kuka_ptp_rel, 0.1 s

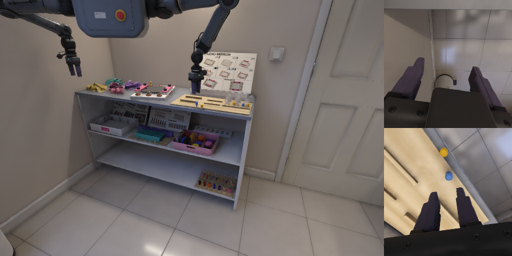R joints 65 113 -128 136 -34 -31 51, 81 -426 929, 0 0 -100, -67 74 0, 29. L joints 87 89 -111 121 -69 -12 87, 301 450 992, 0 0 -100, -53 -85 0, 76. Torso joints 712. Base. Camera -1108 -375 1239, 90 -2 -44, -2 -100 1

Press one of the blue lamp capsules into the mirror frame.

R: PTP_REL {A1 -1.16, A2 -0.89, A3 -0.59, A4 -0.87, A5 2.27, A6 0.17, A7 -0.68}
